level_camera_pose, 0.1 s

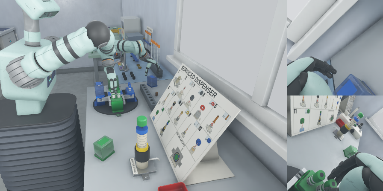R -152 426 904, -1 100 0, 23 0 -97, 11, tips 12 26 104, 18 50 105, 4 50 105. L 53 457 1225, 0 100 0, -88 0 -48, 74, tips 13 4 104, 18 -82 105, 4 -83 105. Base. Camera 544, 0 45 89, 100 1 0
R462606476499600500523500403011t500500500i500500500m500500500 L513614556500600500412500452074t500500500i500500500m500500500 B500500500

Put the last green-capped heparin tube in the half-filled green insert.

R462608476499600500523500403000t501512496i499491497m500495498
